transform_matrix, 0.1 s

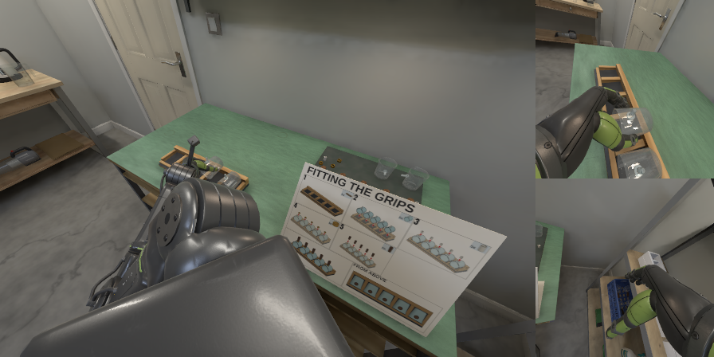R 504 -190 506, 0 0 -100, 100 0 0, 96, tips 15 -12 123, 21 106 124, 4 106 125, -13 107 122, -28 104 102. L 69 669 109, 66 36 -66, 56 -83 10, 52, tips 15 -12 125, 24 -78 125, 6 -81 126, -10 -43 56, -22 -42 51. Base. Head 66 46. Camera 52 74 615, 28 63 -72, 91 -41 0
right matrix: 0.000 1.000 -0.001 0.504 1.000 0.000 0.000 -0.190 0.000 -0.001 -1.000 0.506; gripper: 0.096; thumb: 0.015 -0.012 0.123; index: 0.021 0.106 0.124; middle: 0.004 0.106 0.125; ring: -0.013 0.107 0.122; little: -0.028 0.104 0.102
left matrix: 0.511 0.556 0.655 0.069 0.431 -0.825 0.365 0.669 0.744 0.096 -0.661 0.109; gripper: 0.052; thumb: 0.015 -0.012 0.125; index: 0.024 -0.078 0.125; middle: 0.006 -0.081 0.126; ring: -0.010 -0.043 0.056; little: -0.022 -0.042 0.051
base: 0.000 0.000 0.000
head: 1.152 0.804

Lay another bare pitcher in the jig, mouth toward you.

right matrix: 0.000 1.000 -0.001 0.505 1.000 0.000 0.000 -0.190 0.000 -0.001 -1.000 0.505
left matrix: 0.511 0.558 0.654 0.068 0.433 -0.824 0.365 0.669 0.743 0.097 -0.662 0.103; gripper: 0.037; thumb: 0.018 -0.048 0.116; index: 0.022 -0.061 0.122; middle: 0.006 -0.062 0.121; ring: -0.011 -0.043 0.056
head: 1.150 0.803
